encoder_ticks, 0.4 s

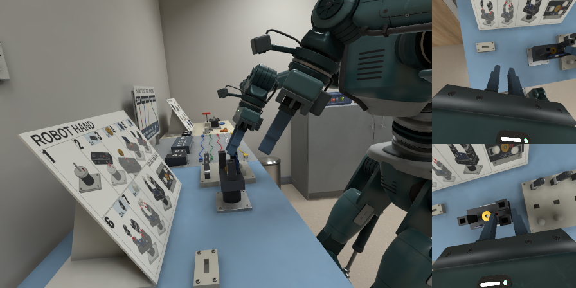R joints 76 18 -83 108 -130 95 86, 466 -6 137, 47 1 -88, 0 -100 -1, 32. L joints 78 75 -71 132 -106 73 39, 425 247 206, 47 -17 -86, -34 -94 0, 18. Torso joints 386. Base. Camera 520 631 301, -2 -97 -22, -100 4 -8
2916,2252,1101,3279,572,3126,3028,32,2936,2898,1235,3555,841,2882,2494,18,386,0,0,2048

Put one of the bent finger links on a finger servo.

2931,2258,1116,3284,595,3130,3006,32,2936,2898,1235,3555,840,2881,2495,18,386,0,0,2048
